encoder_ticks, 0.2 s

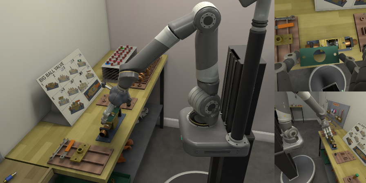R joints -23 -2 -22 135 -34 31 128, 508 -53 142, 38 -19 -90, -42 -91 1, 116, tips 0 -73 176, 30 119 161, 0 67 178, -30 119 161. Torso joints 666. Base. Camera 306 1044 932, 5 -85 -52, -100 -3 -4
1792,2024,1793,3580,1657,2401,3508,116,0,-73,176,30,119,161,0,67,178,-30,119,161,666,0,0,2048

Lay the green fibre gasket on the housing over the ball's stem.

1823,1994,1752,3590,1692,2400,3391,113,0,-71,176,30,120,161,0,65,178,-30,118,162,666,0,0,2048
